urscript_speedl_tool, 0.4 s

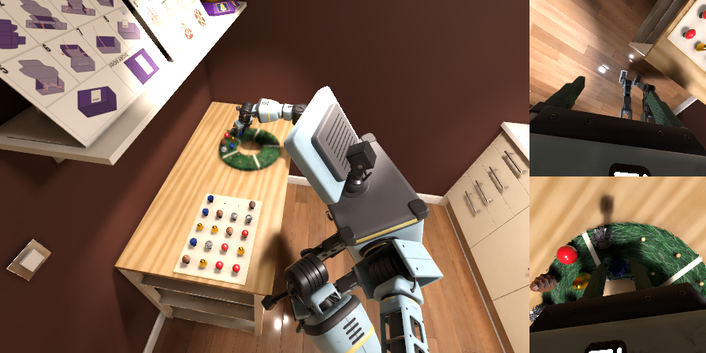R -128 956 1255, -23 94 26, 73 0 68, 42. L 101 733 201, -1 100 0, -18 0 98, 110. Base. Camera 1837, 2 73 68, 100 -3 0

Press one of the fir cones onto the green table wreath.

speedl(in_tool([0.007, 0.000, -0.017, 0.00, 0.00, 0.00]), a=5) # right
rq_move(156) # right
speedl(in_tool([0.000, 0.000, 0.000, 0.00, 0.00, 0.00]), a=5) # left
rq_move(0) # left
set_base([0.000, 0.000, 0.000])
